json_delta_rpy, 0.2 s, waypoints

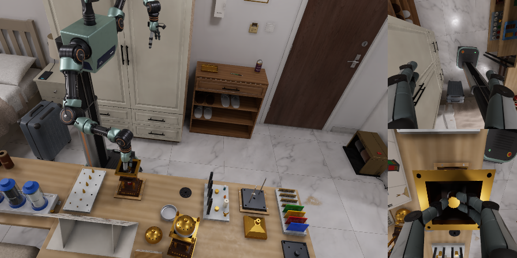R 457 -490 205, 0 0 -100, -22 98 0, 14, tips 0 -16 144, 12 15 146, -12 17 146. L 314 325 581, 0 0 -100, 0 -100 0, 126, tips 0 75 145, 12 -74 147, -12 -74 147. Base. Camera 938 -1327 1377, -12 73 -67, 97 24 9

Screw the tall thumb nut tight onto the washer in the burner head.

{"right": {"position": {"x": -0.2, "y": 0.6, "z": 1.0}, "rotation": {"roll": 0.0, "pitch": -0.4, "yaw": -48.1}, "grip": 0.00, "thumb": {"thumb_x": 0.0, "thumb_y": 19.0, "thumb_z": -8.9}, "index": {"index_x": 0.0, "index_y": -15.1, "index_z": -6.1}, "middle": {"middle_x": 0.0, "middle_y": -16.6, "middle_z": -6.5}}, "left": {"position": {"x": 0.2, "y": 0.5, "z": -0.2}}, "base": {"forward": -0.5, "left": 0.0, "turn_left": 0.0}}
